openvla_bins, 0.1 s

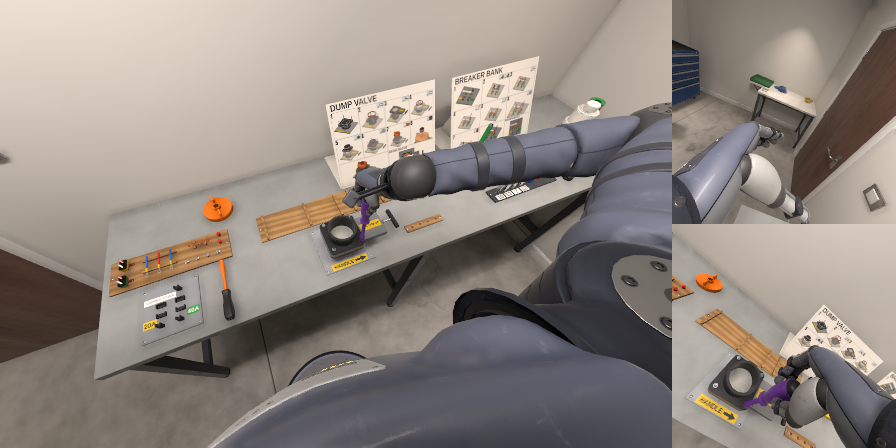R 73 -46 624, 1 54 84, -39 -77 50, 20, tips 14 28 124, 24 60 125, 5 66 124, -11 43 56, -22 42 51. L -506 -2 180, -65 -15 74, 63 -65 42, 96, tips 15 12 123, 21 -106 124, 4 -106 125, -13 -107 122, -28 -104 102. Base. Head -22 57. Camera 1613, 0 -54 -84

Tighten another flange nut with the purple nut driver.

128 128 128 128 136 140 12 128 128 128 128 128 128 128 128 128 128 128 128 128 128 128 128 128 128 128 128 128 255 128 128 128 128 128 128 128 128 128 128 128 128 128 128 128 128 128 128 128 128
